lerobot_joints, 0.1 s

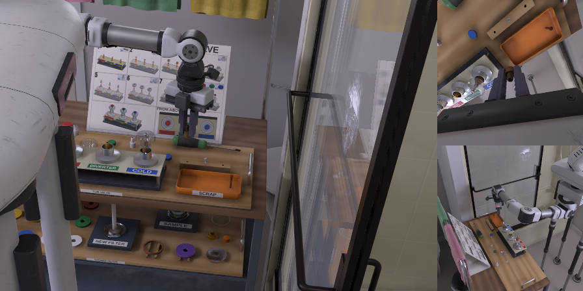R joints 2 106 90 100 74 88 -69, 551 -402 1016, -1 1 -100, -53 -85 -1, 15. Torso joints 672. Base. Camera -644 -339 1700, 85 -10 -52, -8 -99 7
{"j1.pos": 1.6, "j2.pos": 105.5, "j3.pos": 90.3, "j4.pos": 99.6, "j5.pos": 74.2, "j6.pos": 87.8, "j7.pos": -68.9, "grip.pos": 14, "t1.pos": 671.7, "forward.pos": 0.0, "left.pos": 0.0, "turn_left.pos": 0.0}

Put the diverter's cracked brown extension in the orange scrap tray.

{"j1.pos": 7.6, "j2.pos": 103.1, "j3.pos": 93.8, "j4.pos": 94.9, "j5.pos": 76.9, "j6.pos": 85.6, "j7.pos": -69.7, "grip.pos": 10, "t1.pos": 671.6, "forward.pos": -0.1, "left.pos": 0.0, "turn_left.pos": 0.0}
